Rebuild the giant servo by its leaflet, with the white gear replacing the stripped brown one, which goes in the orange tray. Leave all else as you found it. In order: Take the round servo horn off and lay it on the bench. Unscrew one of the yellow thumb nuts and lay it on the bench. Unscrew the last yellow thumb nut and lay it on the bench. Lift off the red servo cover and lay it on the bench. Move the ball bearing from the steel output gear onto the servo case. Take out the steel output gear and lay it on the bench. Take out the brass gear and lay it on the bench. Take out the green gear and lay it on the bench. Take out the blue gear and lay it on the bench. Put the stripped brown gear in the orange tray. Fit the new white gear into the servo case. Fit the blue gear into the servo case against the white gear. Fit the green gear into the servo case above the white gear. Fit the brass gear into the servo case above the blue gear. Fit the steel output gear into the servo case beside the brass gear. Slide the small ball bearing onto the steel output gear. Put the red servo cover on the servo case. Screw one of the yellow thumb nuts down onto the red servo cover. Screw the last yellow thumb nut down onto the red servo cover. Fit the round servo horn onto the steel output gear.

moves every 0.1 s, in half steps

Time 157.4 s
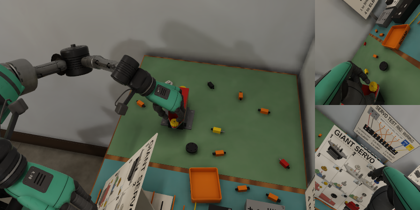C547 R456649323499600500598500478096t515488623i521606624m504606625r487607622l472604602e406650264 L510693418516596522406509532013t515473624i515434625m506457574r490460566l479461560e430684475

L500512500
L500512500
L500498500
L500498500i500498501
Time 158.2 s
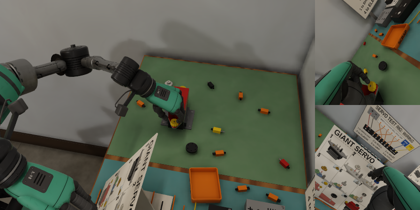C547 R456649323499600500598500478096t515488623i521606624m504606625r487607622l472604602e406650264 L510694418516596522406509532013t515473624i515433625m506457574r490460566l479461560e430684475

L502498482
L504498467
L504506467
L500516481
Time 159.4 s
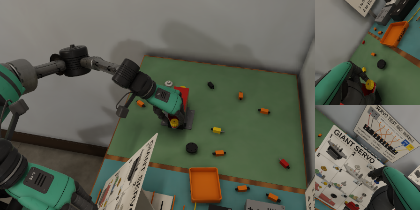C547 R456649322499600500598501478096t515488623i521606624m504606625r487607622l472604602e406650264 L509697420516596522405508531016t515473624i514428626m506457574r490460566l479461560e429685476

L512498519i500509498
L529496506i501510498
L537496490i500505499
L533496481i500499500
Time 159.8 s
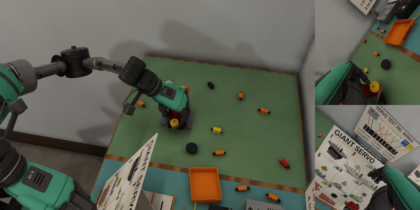C547 R456649323500600500598500478096t515488623i521606624m504606625r487607622l472604602e406650264 L514696421515596522405508531022t515484625i515437625m506457574r490460566l479461560e431685475

L515498479t499491499i500497500
L497498482t500484499i500497501
L490498478t502481498
L491498476
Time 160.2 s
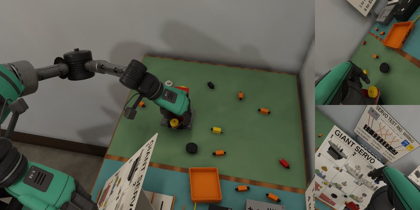C547 R456649323499600500598500478096t515488623i521606624m504606625r487607622l472604602e406650264 L514696418515596522405508531019t509479625i515433626m506457574r490460566l479461560e433686472

L502496471t506488498
L506496468t509486498
L491498473t510482498
L471502487t508478497
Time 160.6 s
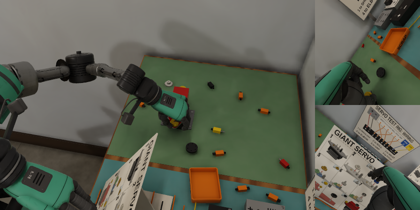C547 R456649322500600500598500478096t515488623i521606624m504606625r487607622l472604602e406650264 L513696412516596522405508531010t517470624i515433626m506457574r490460566l479461560e435687469

L459504510t504485497
L460502527t499503500
L483502527t497509502
L507500519t496509502
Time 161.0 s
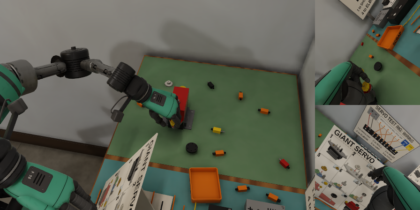C547 R456649323500600500598500478096t515488623i521606624m504606625r487607622l472604602e406650264 L507696416516596522406509532009t518468623i516430626m506457574r490460566l479461560e430686475

L518500520i499503499
L515502526t499502500i499503499e494490510
L504502528i499504499
L498500527i499507498
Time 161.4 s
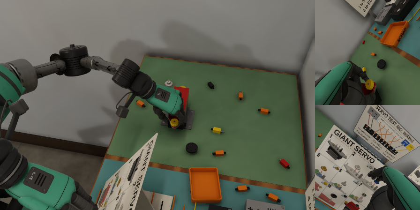C547 R456649323499600500598501478096t515488623i521606624m504606625r487607622l472604602e406650264 L509697420516596522405508531016t515473624i515427626m506457574r490460566l479461560e429685476

L512498519i500509498
L531496507i501510498
L537496490i500507499
L531496479t498498500i500499501
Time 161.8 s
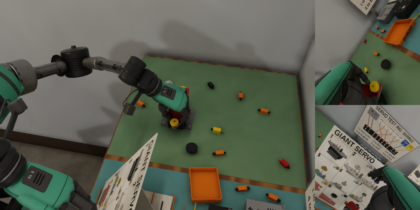C547 R456649323500600500598500478096t515488623i521606624m504606625r487607622l472604602e406650264 L514696421515596522405508531021t516483626i515437624m506457574r490460566l479461560e430685475

L514498478t498491499i500497501
L498498480t500484498
L492496479t502483497
L493498477t503488498
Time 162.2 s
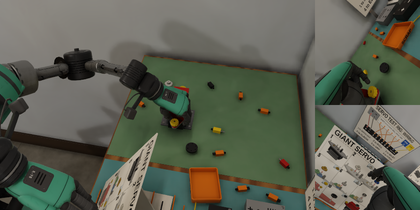C547 R456649323499600500598500478096t515488623i521606624m504606625r487607622l472604602e406650264 L514696418515596522405508531019t510479625i515434625m506457574r490460566l479461560e433686472

L502496471t506488498
L504496467t508486498
L491498473t509482497
L472502488t507478496
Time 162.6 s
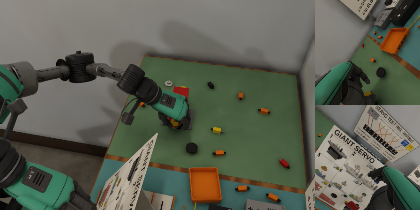C547 R456649322500600500598500478096t515488623i521606624m504606625r487607622l472604602e406650264 L513696412516596522405508531010t517470623i515434625m506457574r490460566l479461560e435687469

L459504510t503485497
L458502526t499503501
L482500526t497509502
L507500519t497510502
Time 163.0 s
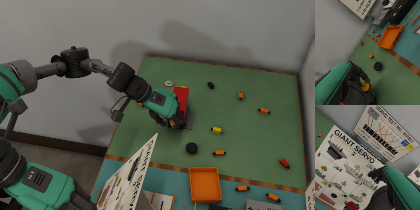C547 R456649322500600500598500478096t515488623i521606624m504606625r487607622l472604602e406650264 L507696416516596522406509532009t517468623i516431626m506457574r490460566l479461560e430686475

L518500520
L517500527
L504500531i498503499
L499500528i498506499
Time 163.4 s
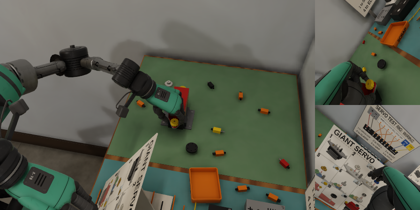C547 R456649323499600500598501478096t515488623i521606624m504606625r487607622l472604602e406650264 L509696420516596522405508531016t516473624i514427626m506457574r490460566l479461560e429685476

L512500519i499508499
L530498504i501509498
L538496488i500504499
L533496481i500499500
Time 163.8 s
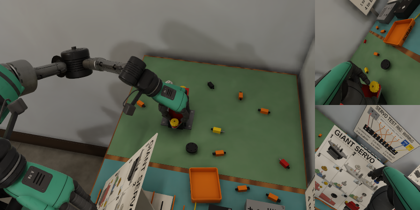C547 R456649323500600500598500478096t515488623i521606624m504606625r487607622l472604602e406650264 L514696421515596522405508531020t516481625i515436624m506457574r490460566l479461560e431686474

L514498481t498491499
L497496482t500484498
L490496478t501481498
L491498476
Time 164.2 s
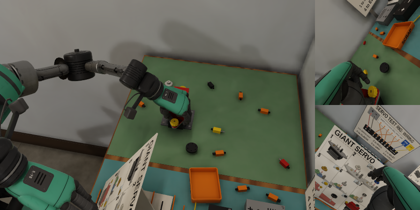C547 R456649323499600500598500478096t515488623i521606624m504606625r487607622l472604602e406650264 L514696418515596522405508531019t509479625i515434625m506457574r490460566l479461560e433687472

L495496481t506488498
Lt509487498
Lt510485498
Lt509483497
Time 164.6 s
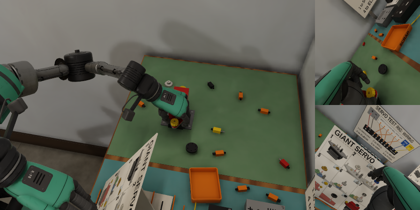C547 R456649323500600500598500478096t515488623i521606624m504606625r487607622l472604602e406650264 L513696416515596522405508531020t515481625i515434625m506457574r490460566l479461560e433687471

Lt506481496
L505500496t503481496
L509500489t500481496
L510500483t498482496
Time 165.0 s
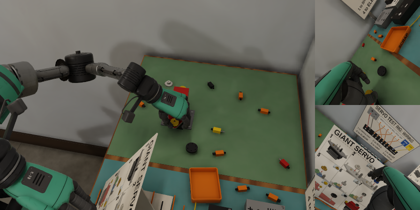C547 R456649322500600500598500478096t515488623i521606624m504606625r487607622l472604602e406650264 L514696414515596522405508531009t522469624i515434625m506457574r490460566l479461560e434687470

L495500485t496486497
L471502494t495496499e489494514
L456502510t496509502
L458502523t497513503
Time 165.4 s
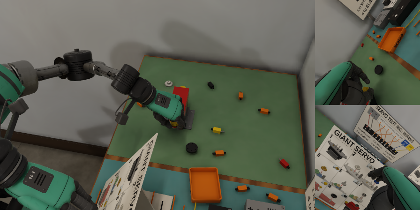C547 R456649323499600500598501478096t515488623i521606624m504606625r487607622l472604602e406650264 L510696413516596522405508531002t516462622i515434625m506457574r490460566l479461560e433686472

L480502525
L507502519t500506501
L518502520
L514500527t500501500i499503500
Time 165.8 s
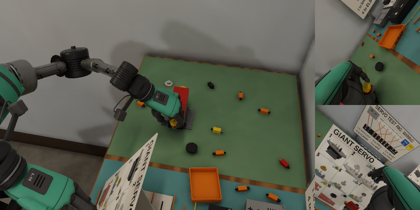C547 R456649322499600500598501478096t515488623i521606624m504606625r487607622l472604602e406650263 L509696416516596522406508532014t515473624i516431625m506457574r490460566l479461560e430686475

L504500531
L499500528i499507499
L512500519i500509498
L528498508i501510498
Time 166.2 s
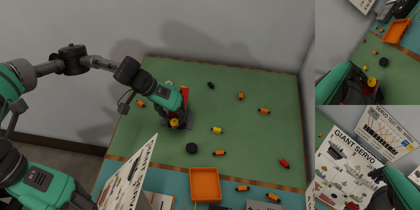C547 R456649323500600500598500478096t515488623i521606624m504606625r487607622l472604602e406650264 L511696422515596522405508531013t515474624i515434625m506457574r490460566l479461560e428685477

L536496492i501505499
L533496481i500499501
L518498478t498492499i500497501
L500496481t500485498
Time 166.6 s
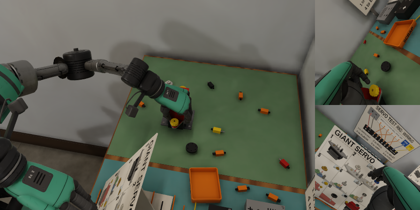C547 R456649323500600500598500478096t515488623i521606624m504606625r487607622l472604602e406650264 L515696420515596522405507531027t513488626i515434626m506457574r490460566l479461560e432686472

L492496479t502480498
L491498476t503488498
L499496471t505488498
L504496467t508486498
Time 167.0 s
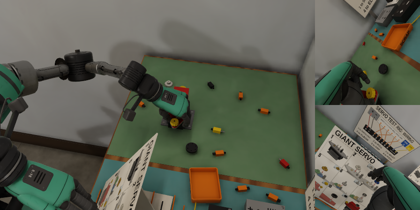C547 R456649323500600500598500478096t515488623i521606624m504606625r487607622l472604602e406650264 L514696416515596522405508531023t509483625i515433626m506457574r490460566l479461560e433687471

L492498471t510483498
L474500484t508479497
L461504509t504484497
L458502526t499502500
